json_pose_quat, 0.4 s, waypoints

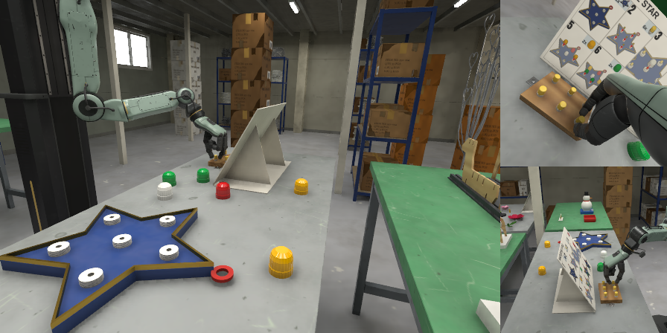R 468 179 46, -1 0 -100, 100 -9 -1, 6, tips 20 38 148, 21 75 150, 8 52 87, -14 48 78. Base. Camera 778 -913 330, -14 95 -28, 99 15 3
{"arm": {"position": [0.468, 0.179, 0.046], "rotation": [0.001, -0.738, -0.675, 0.002], "gripper": 0.006, "thumb": [0.020, 0.038, 0.148], "index": [0.021, 0.075, 0.150], "middle": [0.008, 0.052, 0.087], "ring": [-0.014, 0.048, 0.078]}, "base": [0.000, 0.000, 0.000]}

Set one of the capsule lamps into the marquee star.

{"arm": {"position": [0.468, 0.179, 0.044], "gripper": 0.002, "thumb": [0.019, 0.041, 0.148], "index": [0.021, 0.069, 0.150], "middle": [0.008, 0.052, 0.090], "ring": [-0.014, 0.048, 0.080]}}
